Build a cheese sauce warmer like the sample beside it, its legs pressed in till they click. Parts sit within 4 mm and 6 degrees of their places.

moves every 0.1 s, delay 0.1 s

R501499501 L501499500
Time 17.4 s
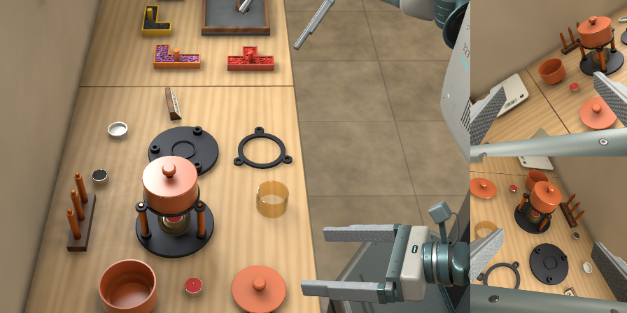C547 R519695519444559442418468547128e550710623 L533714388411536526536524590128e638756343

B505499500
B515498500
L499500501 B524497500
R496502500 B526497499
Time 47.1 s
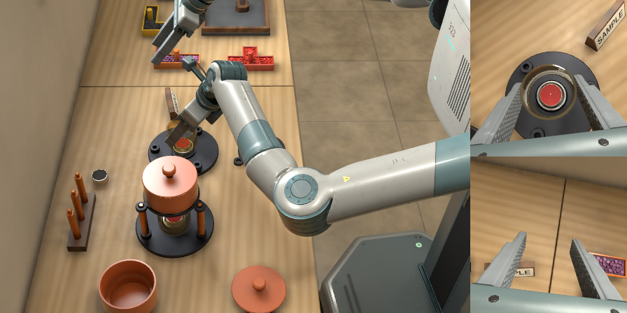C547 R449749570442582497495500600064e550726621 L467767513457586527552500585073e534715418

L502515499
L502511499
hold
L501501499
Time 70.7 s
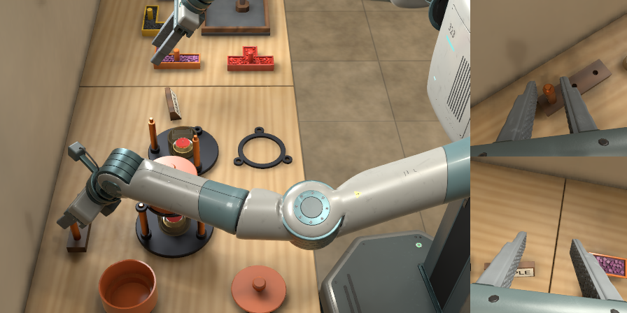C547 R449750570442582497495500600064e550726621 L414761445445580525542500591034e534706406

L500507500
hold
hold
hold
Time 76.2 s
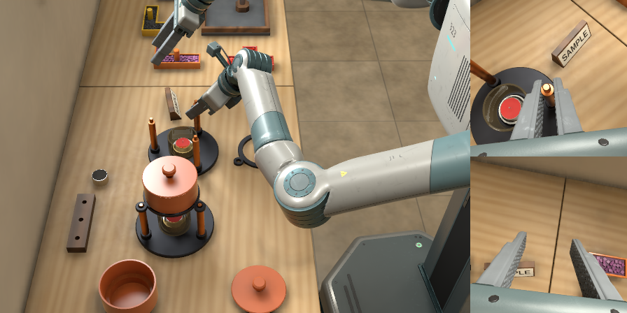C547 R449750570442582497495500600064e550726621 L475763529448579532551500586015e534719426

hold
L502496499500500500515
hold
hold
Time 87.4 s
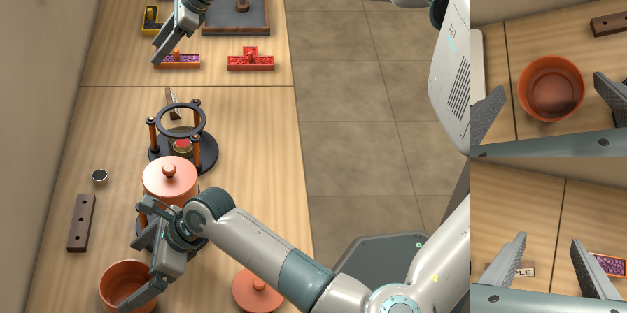C547 R449749569442582497495500600064e550726621 L450758407441581504506500600128e562710358

hold
L498509501
L495520502
L492531502500500499500
L490534501
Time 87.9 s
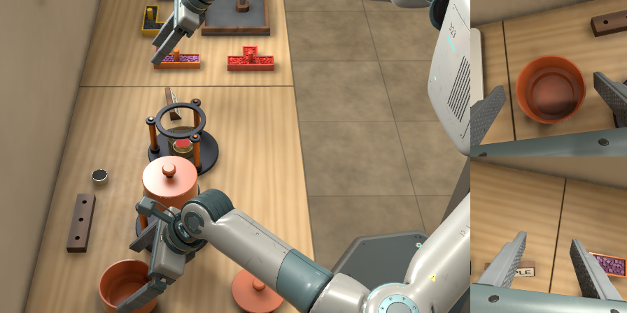C547 R449749569442582497495500600064e550726621 L449763408441581504506500600128e561713360

L492529500
L495521500
L498510499
L500503500
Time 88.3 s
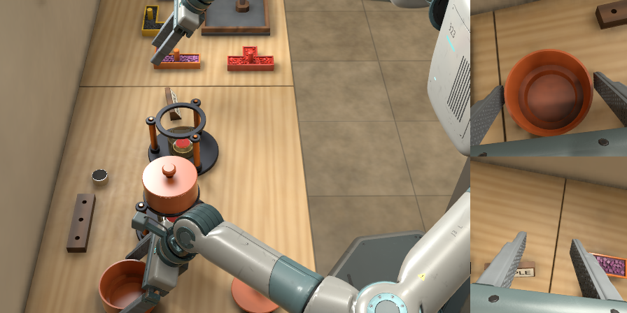C547 R449749569442582497495500600064e550726621 L446772408442581504506500600128e560717363

hold
hold
L501500500500500500478
hold
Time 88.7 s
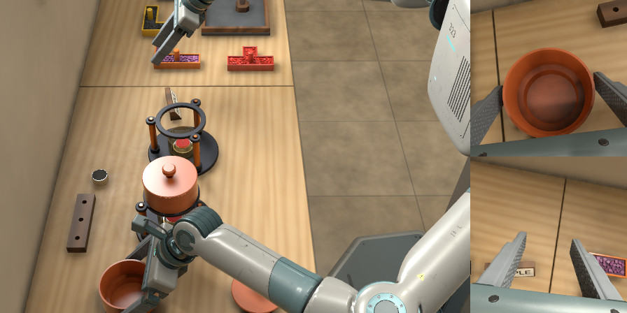C547 R449749570442582497495500600064e550726621 L446773408442581504506500600123e560717363

hold
hold
L501493500
L501482500500500500493
L500466502
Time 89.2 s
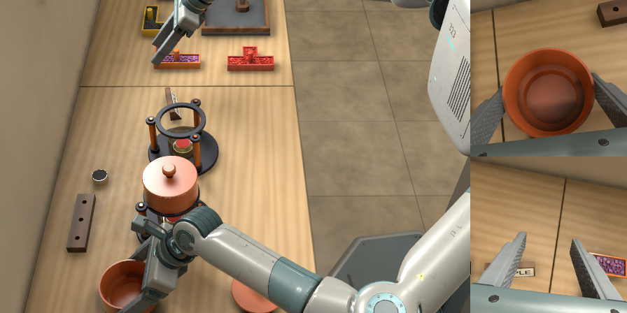C547 R449750569442582497495500600064e550726621 L446772408442581503506500600112e560717363

L499449506500501501500
L496439513
L492436522500502501500e479468512
L486441533500503500500
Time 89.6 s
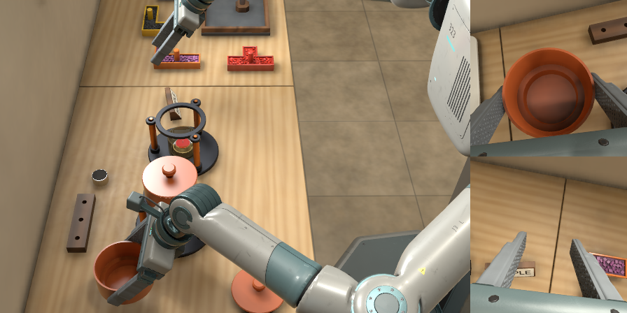C547 R449749569442582497495500600064e550726622 L445756410441581504506500600112e558711363

L481448544500504500500
L478458552500505500500
L476468558500505501500
L475477562500505501500
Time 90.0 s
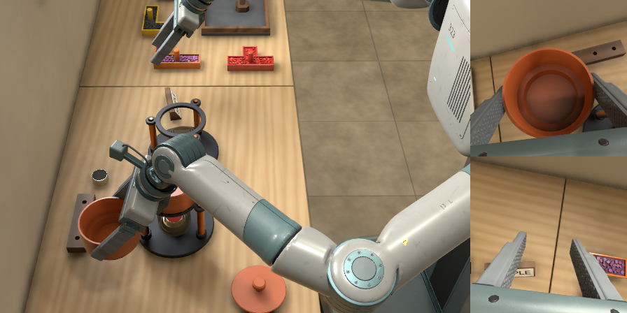C547 R449750570442582497495500600064e550726621 L437739428442581507512500599112e546700376

L476483564500505501500
L479486566500505501500
L486487568500505501500
L494488569500504501500
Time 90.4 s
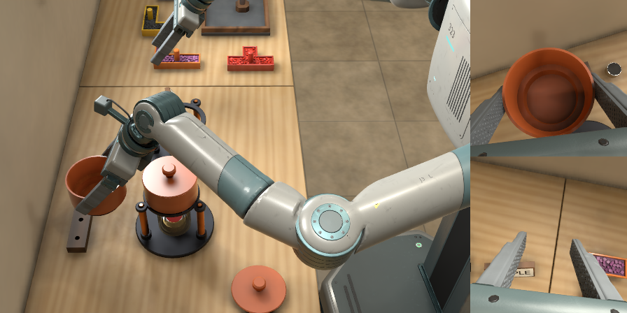C547 R449750570442582497495500600064e550726621 L429735451443581511518500598112e536696394

L504487569500504501500
L515487567500504501500
L525487565500505501500
L534488561501505500500
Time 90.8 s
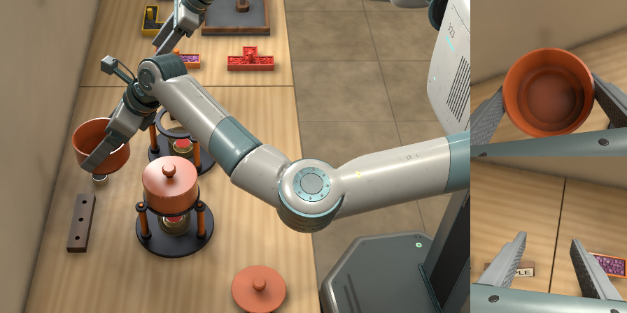C547 R449750570442582497495500600064e550726621 L432731474442581513523501597112e532693408

L541488557501505500500
L547490553501505500500
L551492551500505500500
L553497549500505500500
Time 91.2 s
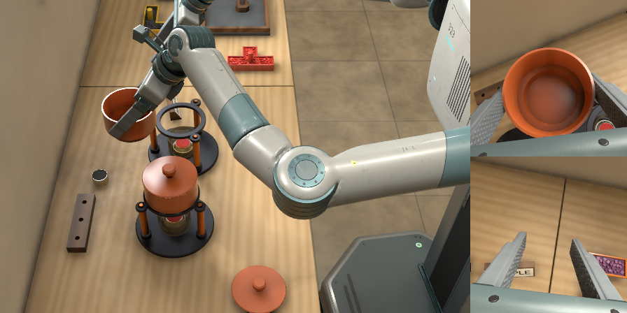C547 R449750570442582497495500600064e550726621 L447728494443580517528500596112e531693413

L553503548500505500500
L548513544500504499500
L540524536500503499500
L528530524
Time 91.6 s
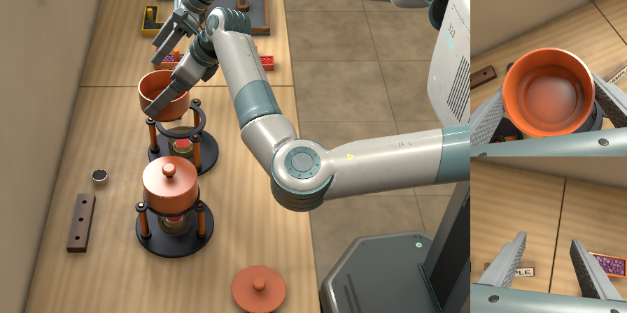C547 R449749570442582497495500600064e550726621 L463732509444581519533501595112e530696418

L517529513
L508520504
L504510501
hold
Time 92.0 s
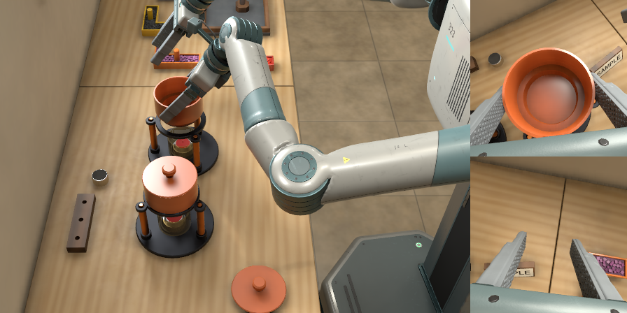C547 R449750570442582497495500600064e550726621 L467740513445581519533500594112e531701420

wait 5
L502498498
hold
hold
hold
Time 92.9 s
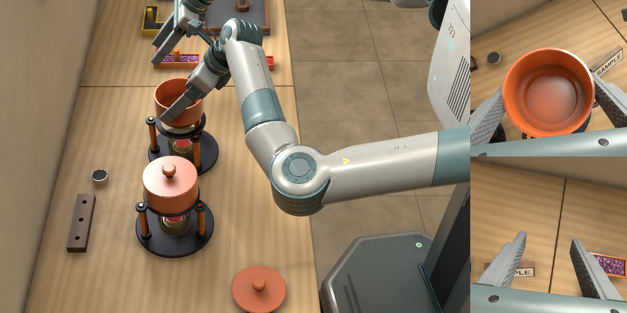C547 R449750570442582497495500600064e550726621 L467741513445581519533500594112e531702420

L502503498
L502508498
L502511498
L501510499
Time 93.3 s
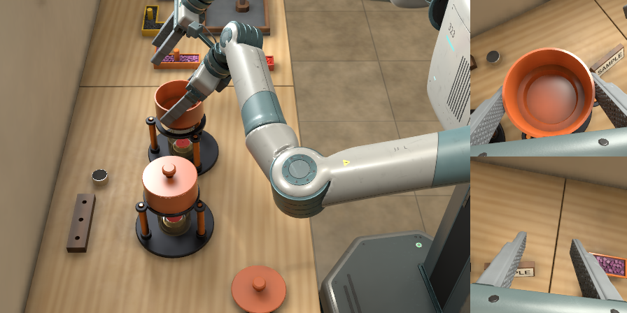C547 R449750570442582497495500600064e550726621 L467743512445581519533500594112e531703419

L501508499
L501508499
L502508499
L502507499
